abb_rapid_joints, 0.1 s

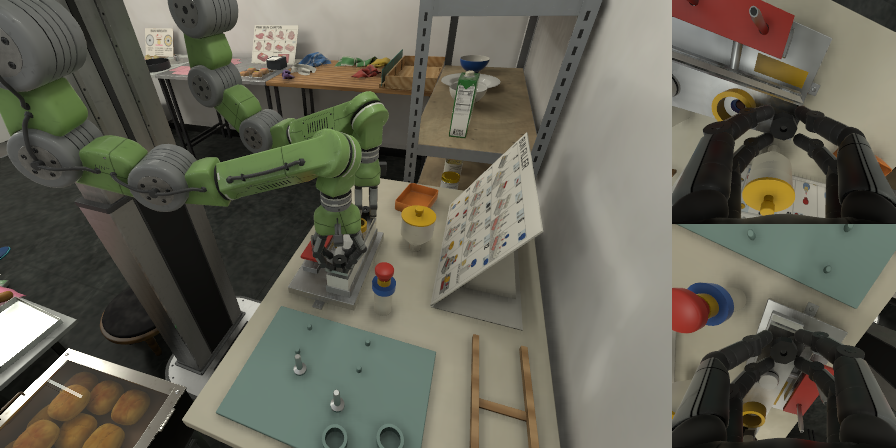R joints -21 -13 70 46 134 129 -49, 480 -44 120, 0 0 -100, -91 -41 0, 24, tips 18 -20 146, 18 20 147, -18 20 147, -18 -20 147. L joints -6 -8 45 76 121 147 55, 480 153 119, 0 0 -100, -31 95 0, 22, tips 19 19 147, 18 -19 146, -18 -20 147, -18 20 146. Torso joints 782. Camera 682 -531 633, -31 72 -62, 93 35 -5
T_ROB_R: MoveAbsJ [-20.9,-13.4,69.6,46.3,134.1,128.6,-49.1], vmax, fine, tool0;
T_ROB_R: g_MoveTo 23.6;
T_ROB_R: Set_thumb [18.2,-19.9,146.2];
T_ROB_R: Set_index [18.4,19.7,146.6];
T_ROB_R: Set_middle [-18.4,19.6,146.6];
T_ROB_R: Set_ring [-18.4,-19.9,146.8];
T_ROB_L: MoveAbsJ [-6.4,-8.4,45.0,75.8,120.7,147.1,55.2], vmax, fine, tool0;
T_ROB_L: g_MoveTo 22.0;
T_ROB_L: Set_thumb [18.5,19.0,146.7];
T_ROB_L: Set_index [18.4,-19.0,146.1];
T_ROB_L: Set_middle [-18.4,-20.0,147.0];
T_ROB_L: Set_ring [-18.4,19.6,146.1];
Set_torso [782.1];

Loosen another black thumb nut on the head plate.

T_ROB_R: MoveAbsJ [-21.2,-11.9,65.5,50.5,131.8,131.3,-24.3], vmax, fine, tool0;
T_ROB_R: g_MoveTo 23.5;
T_ROB_R: Set_thumb [18.1,-20.0,146.3];
T_ROB_R: Set_index [18.4,20.0,146.8];
T_ROB_R: Set_middle [-18.4,19.5,146.6];
T_ROB_R: Set_ring [-18.4,-19.6,146.9];
T_ROB_L: MoveAbsJ [-6.3,-10.5,49.7,72.0,122.7,144.6,30.8], vmax, fine, tool0;
T_ROB_L: g_MoveTo 22.7;
T_ROB_L: Set_index [18.4,-19.5,146.1];
T_ROB_L: Set_middle [-18.4,-19.8,147.0];
T_ROB_L: Set_ring [-18.4,19.4,146.1];
